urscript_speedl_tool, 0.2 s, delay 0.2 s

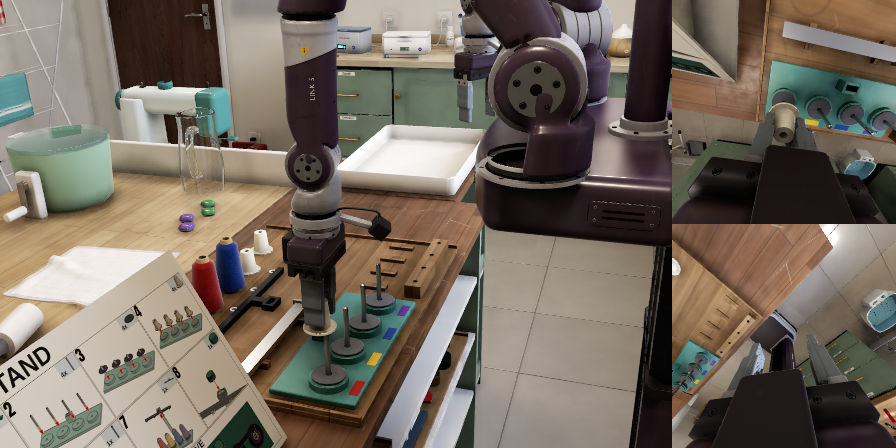R 273 371 1478, 1 100 -1, 83 0 55, 62. L -45 508 926, -1 100 1, 36 0 93, 29. Base. Camera 650, -2 38 93, 100 4 0

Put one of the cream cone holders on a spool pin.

speedl(in_tool([0.000, 0.000, 0.000, 0.00, 0.00, 0.00]), a=5) # right
rq_move(87) # right
speedl(in_tool([-0.002, 0.003, 0.012, 0.00, 0.00, 0.00]), a=5) # left
rq_move(255) # left
set_base([0.000, 0.000, 0.00])
